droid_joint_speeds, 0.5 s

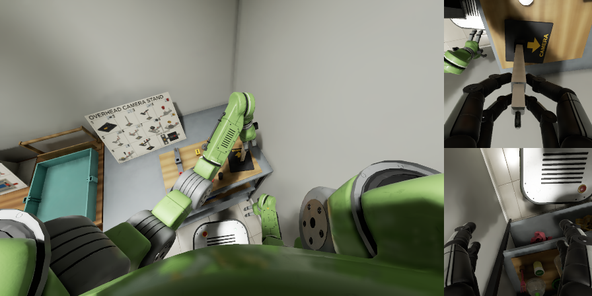R joints 21 -29 15 70 162 65 51, 216 -249 647, 0 0 -100, 0 100 0, 126, tips 18 -74 147, 18 74 147, -18 74 147, -18 -74 147. L joints -40 16 43 61 136 143 -8, 457 -182 1082, 0 -25 -97, 100 5 -1, 15, tips 18 16 145, 18 -15 146, -18 -7 146, -18 5 146. Torso joints 834. Base. Head -7 59. Camera 99 -10 1665, 52 -7 -85, -13 -99 0

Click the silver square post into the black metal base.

[0.00, 0.00, 0.00, 0.00, 0.00, -0.01, 0.00, 0.00, 0.000, 0.000, 0.000, 0.000, 0.000, 0.000, 0.000, 0.000, 0.000, 0.000, 0.000, 0.000, 0.00, -0.01, 0.03, 0.00, -0.02, 0.03, -0.02, 0.76, 0.000, 0.021, 0.003, 0.000, -0.018, 0.000, 0.000, -0.030, 0.000, 0.000, 0.032, 0.000, 0.001, 0.000, 0.000, 0.000, 0.00, 0.00]
